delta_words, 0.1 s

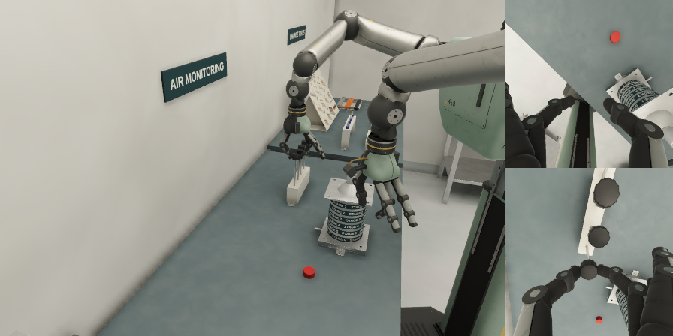R 151 494 1140, 3 100 0, 100 -3 -6, 19, tips 0 -19 144, 23 89 139, 0 17 145, -23 90 139. L 279 445 714, 1 100 1, -40 -1 92, 40, tips 0 30 145, 23 -103 129, 0 -27 146, -23 -103 129. Base. Camera 681, 0 43 90, 100 1 0

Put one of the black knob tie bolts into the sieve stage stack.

R up 1 close 15t500517493i500494503m500475488r500493504 L right 0t500500500i500500500m500499500r500500500
